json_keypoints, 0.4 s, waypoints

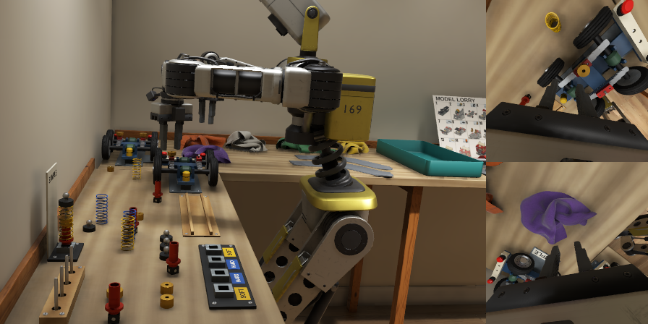R 291 -480 151, 0 0 -100, -81 59 0, 29. L 389 -120 118, 1 0 -100, -81 -59 -1, 34. Base. Camera 291 1311 384, -8 -98 -21, -100 6 7
{"right": {"points": [290.0, -480.0, 270.6, 310.3, -494.3, 150.7, 270.7, -465.7, 150.5]}, "left": {"points": [388.3, -119.9, 238.4, 366.8, -135.5, 118.3, 410.9, -103.7, 118.6]}, "base": [0.0, 0.0, 0.000]}

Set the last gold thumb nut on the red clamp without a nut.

{"right": {"points": [290.2, -479.7, 270.6, 310.5, -494.2, 150.7, 270.9, -465.6, 150.5]}, "left": {"points": [395.2, 22.8, 232.8, 379.0, 1.8, 112.7, 410.9, 45.9, 113.0]}}
